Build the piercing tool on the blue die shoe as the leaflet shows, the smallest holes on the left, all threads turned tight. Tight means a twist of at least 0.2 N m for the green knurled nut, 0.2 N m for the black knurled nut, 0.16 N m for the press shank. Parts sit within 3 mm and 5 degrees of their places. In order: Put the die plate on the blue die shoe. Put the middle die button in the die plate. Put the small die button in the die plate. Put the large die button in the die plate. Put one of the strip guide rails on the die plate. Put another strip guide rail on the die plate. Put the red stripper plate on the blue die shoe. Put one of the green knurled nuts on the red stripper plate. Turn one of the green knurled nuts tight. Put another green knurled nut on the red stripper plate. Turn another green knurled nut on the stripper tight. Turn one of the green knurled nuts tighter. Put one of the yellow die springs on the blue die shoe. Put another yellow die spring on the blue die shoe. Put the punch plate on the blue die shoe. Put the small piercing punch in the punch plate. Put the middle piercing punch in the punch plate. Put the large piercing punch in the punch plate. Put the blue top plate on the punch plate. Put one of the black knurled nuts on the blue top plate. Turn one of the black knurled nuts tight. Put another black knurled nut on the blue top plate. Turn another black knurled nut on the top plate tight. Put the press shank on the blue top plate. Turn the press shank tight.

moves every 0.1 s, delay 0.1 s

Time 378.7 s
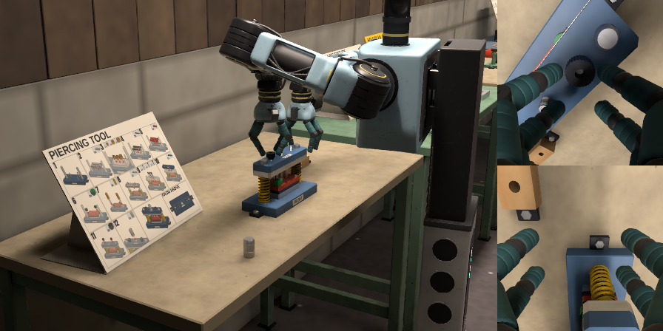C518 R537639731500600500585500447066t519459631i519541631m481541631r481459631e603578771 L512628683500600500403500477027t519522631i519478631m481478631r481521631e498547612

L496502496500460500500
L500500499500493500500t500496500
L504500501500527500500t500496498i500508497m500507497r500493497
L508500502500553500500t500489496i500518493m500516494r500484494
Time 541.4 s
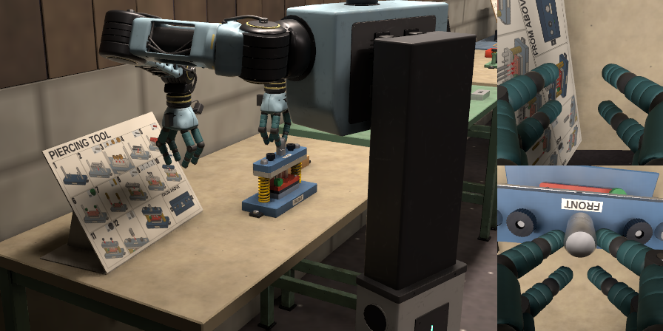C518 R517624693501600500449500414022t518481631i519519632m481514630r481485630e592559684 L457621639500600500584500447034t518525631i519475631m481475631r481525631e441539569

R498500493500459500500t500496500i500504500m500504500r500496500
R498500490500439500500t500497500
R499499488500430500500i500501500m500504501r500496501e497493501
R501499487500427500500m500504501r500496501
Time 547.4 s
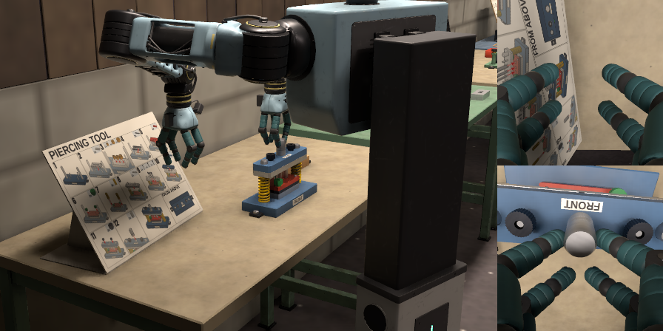C518 R517624692500600500455500411021t518482631i519519631m481512629r481488629e593560684 L457621639500600500584500447034t518525631i519475631m481475631r481525631e441539569

R498500493500459500500t500497500i500503500m500504500r500496500
R498500490500439500500
R499500488501430500500i500501500m500505501r500495501e497493501
R501499487500427500500m500506502r500494502
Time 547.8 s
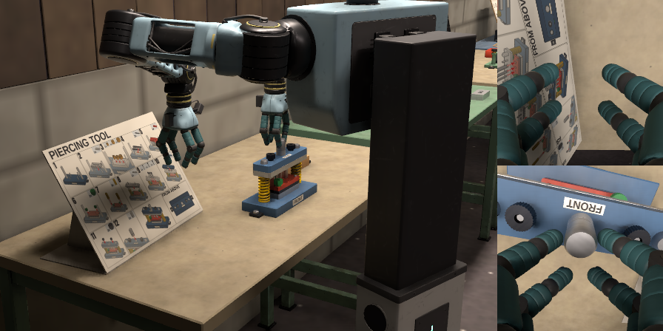C518 R517624692500600499465500406027t518479631i519522631m481514629r481485629e592559684 L457621639500600500584500447034t518525631i519475631m481475631r481525631e441539569

R504499488500426500500m500506502
R506499489500426500500r500496501
R508499490500426500500
R510499492500426500500m500502500
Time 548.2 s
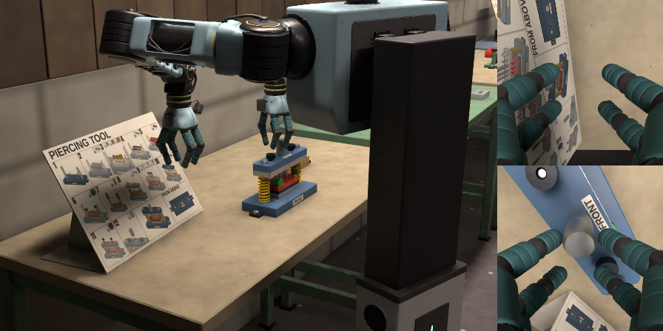C518 R517624688501600500553500415028t518478631i519523631m481521631r481480631e593557685 L457621639500600500584500447034t518525631i519475631m481475631r481525631e441539569

R511499494500426500500r500499500
R512500496500426500500
R512500498500426500500
R511499500499426500500
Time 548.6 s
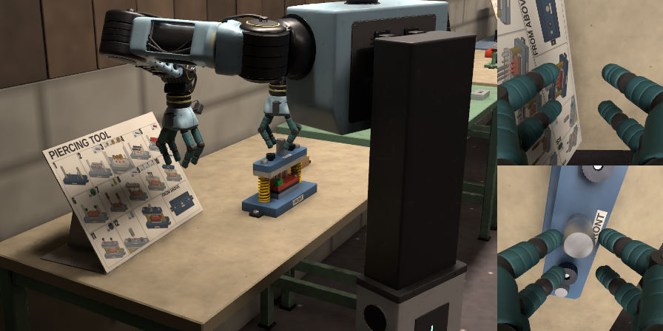C518 R520624686500600501598500481028t518478631i519523631m481522631r481478631e596556685 L457621639500600500584500447034t518525631i519475631m481475631r481525631e441539569

R511499503500426500500
R510499505500425500500e508494501
R509500507500425500500e506494501
R507500508500426500500e503494501
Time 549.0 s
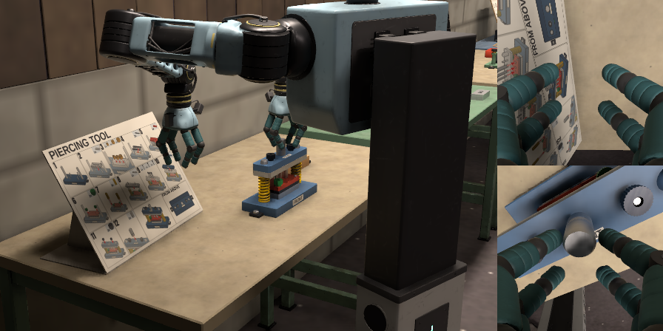C518 R523624687500600500581500559028t518478631i519523631m481522631r481478631e599554685 L457621639500600500585500447034t518525631i519475631m481475631r481525631e441539569

R505499509500426500500e501494501
R503499510500426500500
R501499511500426500500
R499499510500426500500
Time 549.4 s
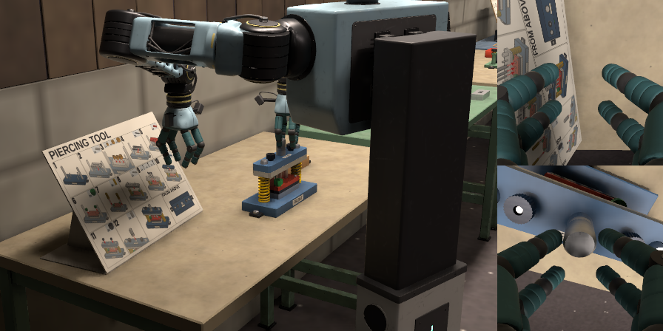C518 R525624690500600500511500599028t518478631i519523631m481522631r481478631e600552686 L457621639500600500584500447034t518525631i519475631m481475631r481525631e441539569

R496499510500426500500
R494499508500425500500
R493500507500429500500t500505500i500495500m500495500r500505500
R494500504500448500500
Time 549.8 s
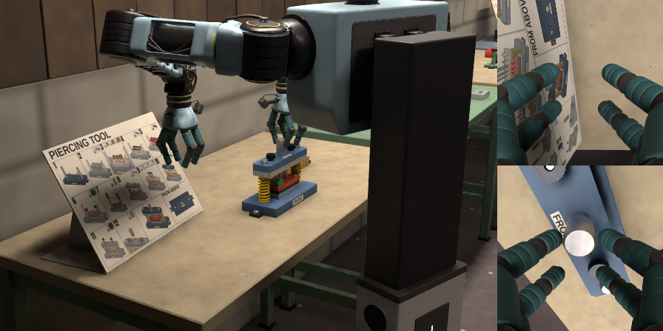C518 R525624693500600499443500582028t518478631i519523631m481522631r481478631e599552686 L457621639500600500584500447034t518525631i519475631m481475631r481525631e441539569

Rt500501500i500498500m500498500r500501500
R499499500t500504498i500493497m500495498r500505498
Rt500509497i500486495m500489496r500511496
Rt500511496i500484494m500486495r500514495
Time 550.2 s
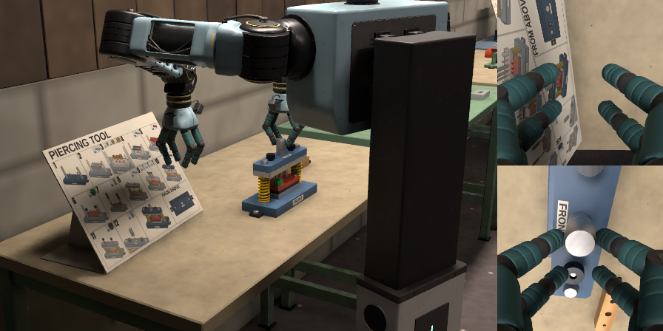C518 R523624695500600499408501540022t518481631i519520631m481518631r481482631e597552686 L457621639500600500584500447034t518525631i519475631m481475631r481525631e441539569

Rt500511496i500483493m500488495r500512495
Rt500511496m500493497r500507497
Rt500510497i500485495m500499500r500502500
R502499498500512500500t500508498i500488496m500501501r500499501
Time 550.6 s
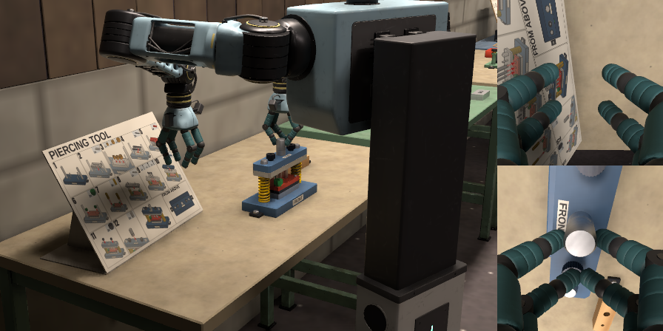C518 R523624695500600499408500540020t518482631i519518631m481507626r481494626e597552686 L457621639500600500584500447034t518525631i519475631m481475631r481525631e441539569

R505499496500534500500t500507498i500489496m500502501r500498501
R507499493500554500500t500506498i500490497m500503501r500497501e506499500
R508499491500567500500i500492498m500504502r500496502
R507499489500572500500t500505499
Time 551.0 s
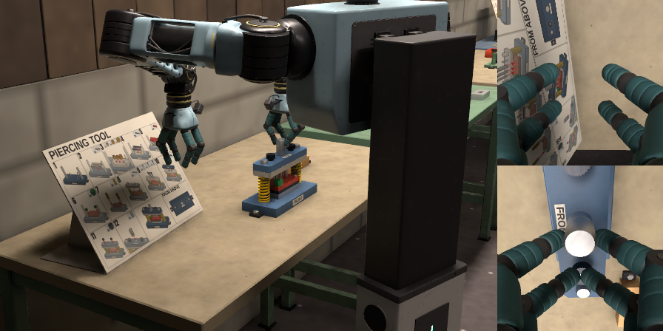C518 R524624694500600499423500564020t518482631i519518631m481509627r481492627e598552686 L457621639500600500585500447034t518525631i519475631m481475631r481525631e441539569

R505499488500574500500i500492498m500503501r500497501
R502499488500574500500i500493498
R500499488500574500500t500504499m500502501r500498501
R498499488500574500500i500494499m500502501r500498501
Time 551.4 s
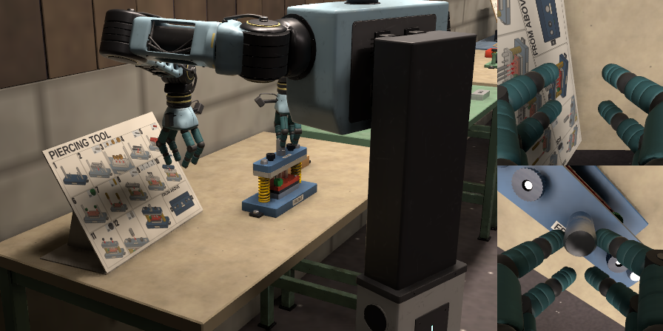C518 R525624691500600500492500600021t518482631i519519631m481512629r481488629e600553686 L457621639500600500584500447034t518525631i519475631m481475631r481525631e441539569

R496500489500575500500i500495499m500502501r500498501
R494500490500575500500t501503499m500502501r500498501e492502500
R492500492500575500500i500496498m500503500r500497500
R491500494500574500500i500497499m500503500r500497500
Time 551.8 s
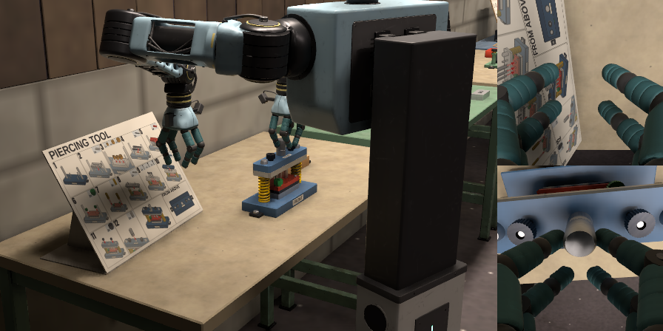C518 R524624687500600500568500573021t518481631i519519632m481514630r481486630e600554685 L457621639500600500585500447034t518525631i519475631m481475631r481525631e441539569

R490500496500574500500t500502499
R490499498500574500500t500505498i500493498m500498499r500503499
R490499500500575500500t500508498i500489497m500492498r500508498
R490499502500575500500t500510497i500485495m500489497r500511497
